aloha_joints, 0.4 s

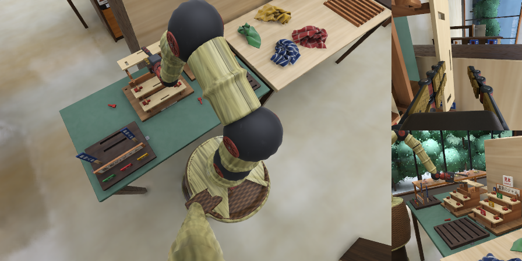R joints 2 4 55 95 -2 -47 -89, 745 -18 242, 95 -1 -30, 30 0 95, 44. Torso joints 248. Base. Camera 23 160 911, 29 -21 -93, -57 -82 0
[0.036, 0.071, 0.954, 1.664, -0.034, -0.817, -1.557, 0.34, 0.248, 0.000, 0.000, 0.000]

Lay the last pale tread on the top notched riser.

[0.025, 0.198, 0.636, 1.503, -0.004, 0.107, -1.583, 0.70, 0.248, 0.000, 0.000, 0.000]
